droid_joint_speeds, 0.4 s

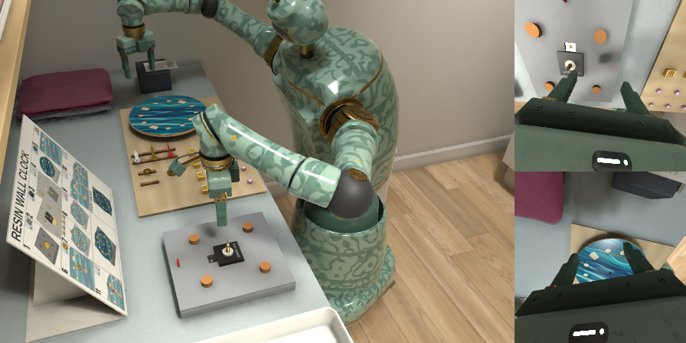R joints 144 56 -112 84 -114 120 -131, 585 -383 142, 1 1 -100, -90 -43 -1, 80. L joints 131 64 -92 113 150 -127 88, 496 312 112, -1 1 -100, -15 -99 -1, 79. Torso joints 128. Base. Camera 668 1103 820, -25 -76 -60, -95 31 1

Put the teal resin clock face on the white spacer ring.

[-0.09, 0.04, 0.03, 0.06, 0.01, -0.10, 0.09, 0.27, -0.04, -0.58, 0.07, 0.08, -0.01, 0.22, 0.03, 0.28, 0.000, 0.000, 0.000, 0.000]
